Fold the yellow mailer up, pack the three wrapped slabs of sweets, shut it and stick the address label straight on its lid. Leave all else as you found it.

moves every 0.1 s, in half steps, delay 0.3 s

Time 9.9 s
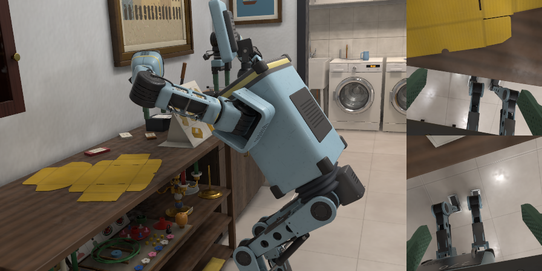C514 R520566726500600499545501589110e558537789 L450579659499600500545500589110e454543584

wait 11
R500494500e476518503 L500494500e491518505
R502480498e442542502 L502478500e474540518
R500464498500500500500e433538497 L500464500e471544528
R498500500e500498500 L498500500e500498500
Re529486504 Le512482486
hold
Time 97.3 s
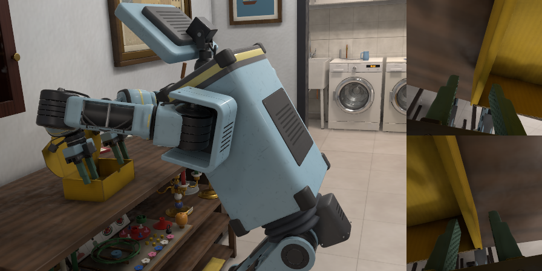C514 R420614632524597493530499595036e474564671 L403612575524597492530500595038e408543508

R618466565500504504500 L539476374503506505500
R621468566502504504500 L540478372501506506500
R621468566502504504500 L540478372503506505500
R620468564502504504500 L539480374503506505500e572542368
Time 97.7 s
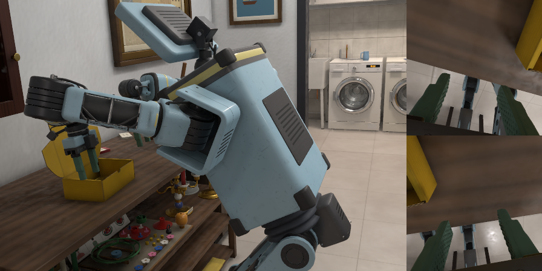C514 R441602643514599496533499594056e493557688 L409602552514599496533499594058e413532483

R621468566503504505500e645484530 L539480374501506506500e582554376
R621468566503504505503 L530484401500504504500e571552408
R621468566502504504500 L515492453
R591476551501504502500
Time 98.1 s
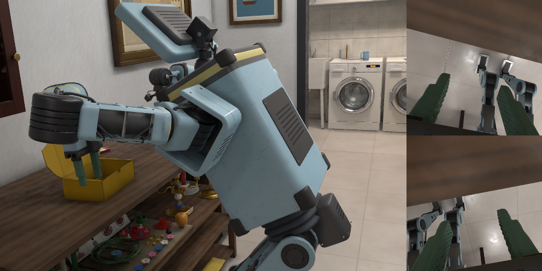C514 R467595657510599497536499593056e521555700 L418596524508600498537499593058e426537453

R546490527 L498502501
R512500506502500499500
R500502500
hold
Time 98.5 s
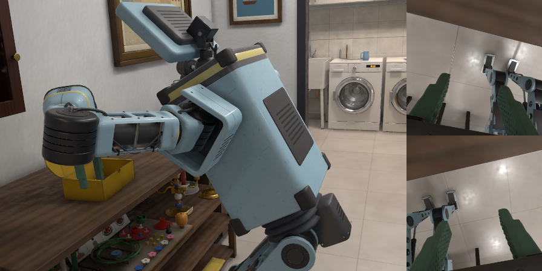C514 R488589669506600498539499592059e551553701 L421594515507600498539499592058e435544441

hold
hold
hold
hold
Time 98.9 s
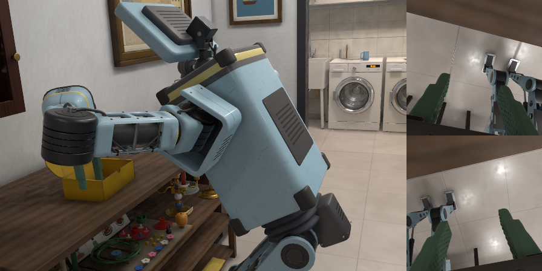C514 R488589670506600499539498592059e553554701 L420595515507600498538499592058e435544441

hold
R502500499
R504498500
L502502499
hold
L500500500
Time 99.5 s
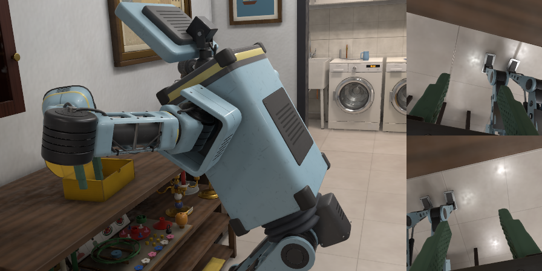C514 R488589670506600499539498592059e553554701 L420595515507600498538499592058e435544441

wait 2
B501498499
B502495497
B504492496
B506489494
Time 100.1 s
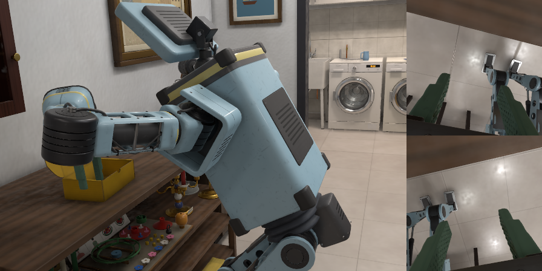C514 R489589670506600499539498592059e554554701 L421595515507600498538499592058e435544441

B507486493
R498500501 B508484491
B509481490
B511478488
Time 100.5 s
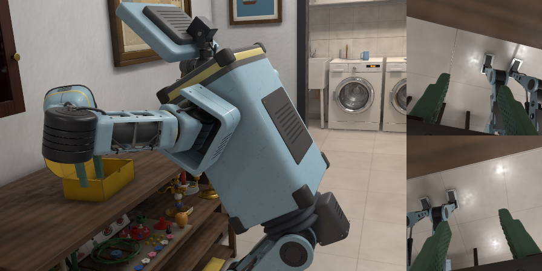C514 R490589673506600499540498592059e555554704 L420595519507600498540499592058e434544446

B512476487
B513474486
B514472485
B515470483
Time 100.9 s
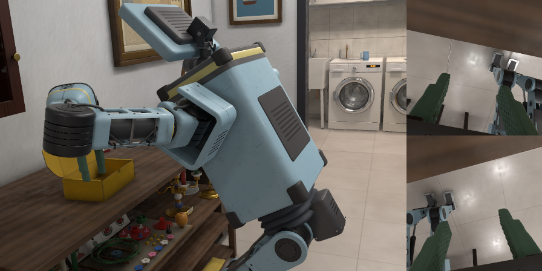C514 R493588683506600499542498591059e559553712 L418595532507600498542499591058e430544458

B516468482
B517466482
B517465481
B518464480
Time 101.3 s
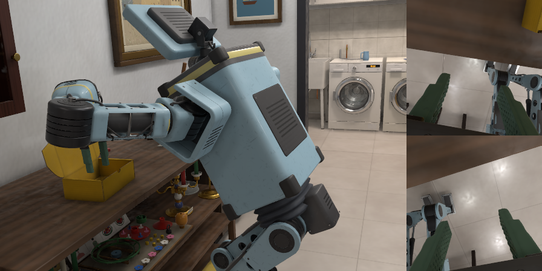C514 R498588699506600499547498588059e566553724 L417595550507600497546499589058e425544476

B518462479
B519461479
B519460479
B520459478
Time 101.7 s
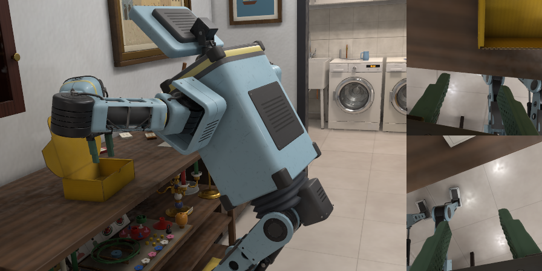C514 R506588717506600498552498586059e575553739 L416595574507600497551499586058e420544499

B520460478
B520460478
B520459478
B520459478
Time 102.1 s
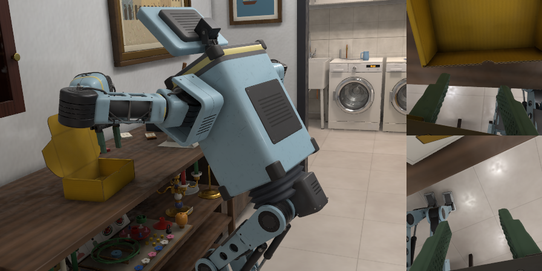C514 R516589738506600498557498582059e586553755 L417595600506600496557499582058e416544525

B519460479
B519461479
B518463480
B518464480
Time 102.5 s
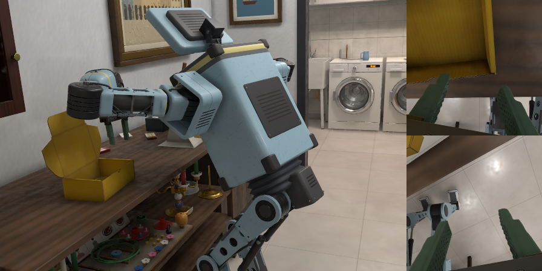C514 R527588758506600498562498578059e598553770 L419595627506600496562499578058e413544552

B517465481
B517466481
B516468482
B515470484
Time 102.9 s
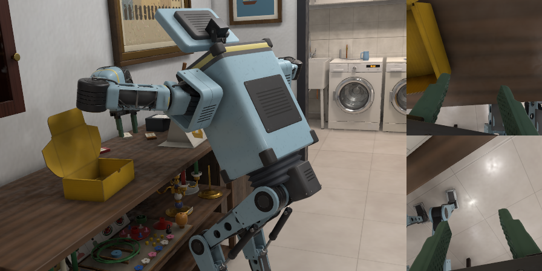C514 R539589776505600497567498574059e610553784 L423595652506600496567499574058e413544578

B514472485
B513474486
B512476487
B510478489
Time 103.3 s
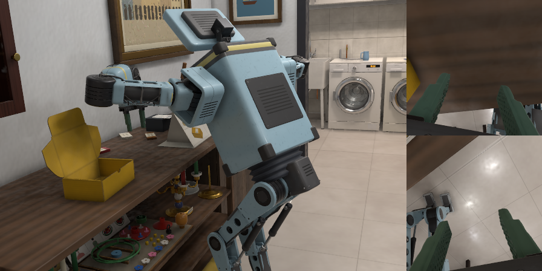C514 R550589791505600497571499570059e622553795 L428595674506600495571499571058e413544600

B509481490
B508484491
B507487492
B505490494
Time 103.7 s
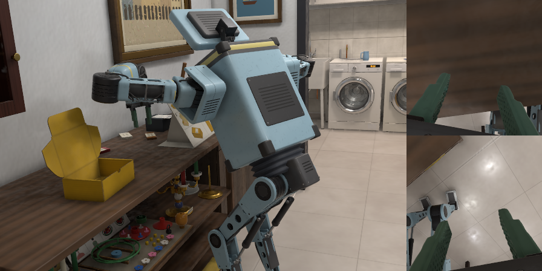C514 R559589801505600497574499568059e631553803 L432595689506600495573499568058e415544616

B504493496
B502495498
hold
hold
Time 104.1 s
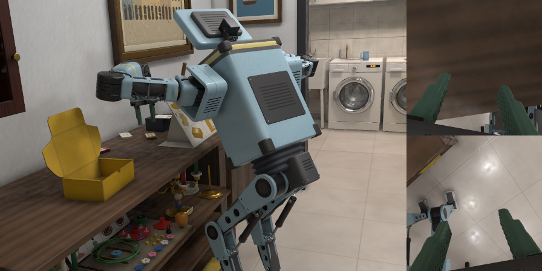C514 R564589807505600496575499566059e636553807 L435595698505600495575499566058e415544625

hold
hold
hold
hold
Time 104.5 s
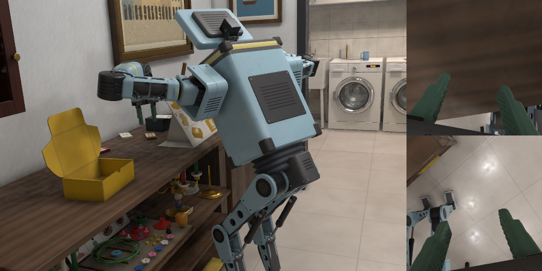C514 R565589808505600496575499566059e637553808 L435595700505600495575499566058e416544627

L464518536505510504504
L429538571509518507508
L411546588511522509500e481496556
L415544589511522509504e483492563
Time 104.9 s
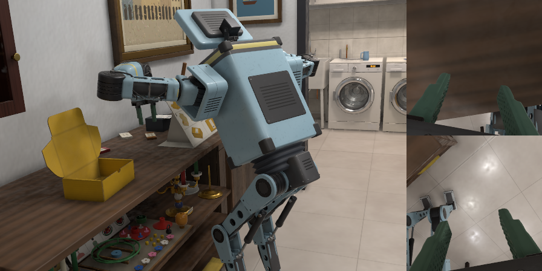C514 R565589808505600497575498566059e637553808 L435595700505600495576499565058e415544629

L429540597511522509500
L449534607511522509503
L482524618511520506500
L513514622509516505500
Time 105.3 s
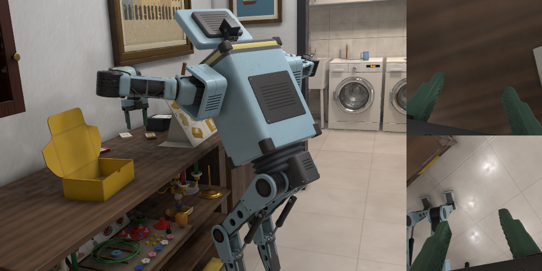C514 R565589808505600497575498566059e637554808 L419603716500600501584499554070e412543639

L529510625506514505500e506492616
L534508626508514503504e514492618
L535508624506516502500
L535508624506516502500
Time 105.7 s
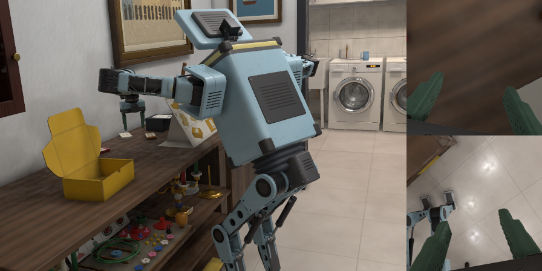C514 R565588808505600497575498566059e637554808 L414609740497600508591499541073e410543660

L535508624506514502500
L534506616508512503500
L523504574506508502500
L507500526502504501503
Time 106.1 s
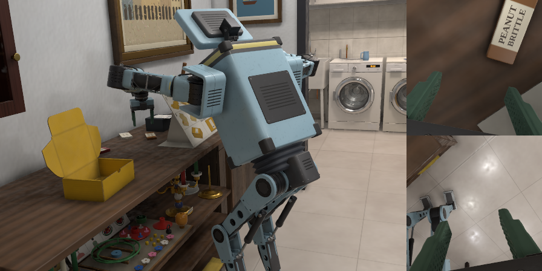C514 R565589808505600497575498566059e637553808 L421611767496599512595500531077e415543685

L499498502
hold
hold
hold
